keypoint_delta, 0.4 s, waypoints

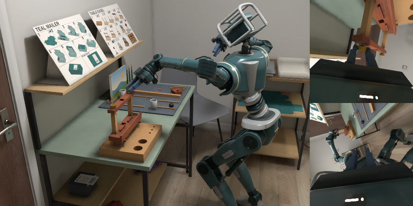R 380 557 2118, -54 50 -68, 30 87 40, 24. L -144 579 1546, -74 55 -39, 47 0 -88, 26. Base. Camera 835, -1 39 92, 100 3 0

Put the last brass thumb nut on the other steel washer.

R499500500500500500500500500 L499499500490502522514502477 B500500500
